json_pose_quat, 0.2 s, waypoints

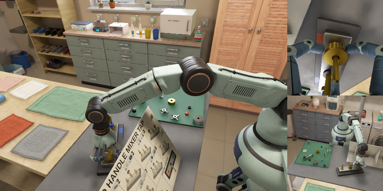R 613 281 68, 0 1 -100, 100 9 0, 45, tips 0 -31 132, 27 15 132, -27 15 132. Base. Camera 262 685 738, 32 -75 -59, -93 -36 -5
{"arm": {"position": [0.613, 0.281, 0.068], "rotation": [0.002, -0.675, -0.738, -0.002], "gripper": 0.045, "thumb": [0.000, -0.031, 0.132], "index": [0.027, 0.015, 0.132], "middle": [-0.027, 0.015, 0.132]}, "base": [0.000, 0.000, 0.000]}

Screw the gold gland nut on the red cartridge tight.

{"arm": {"rotation": [0.003, -0.472, -0.881, -0.003], "thumb": [0.000, -0.030, 0.132], "index": [0.026, 0.015, 0.132]}}
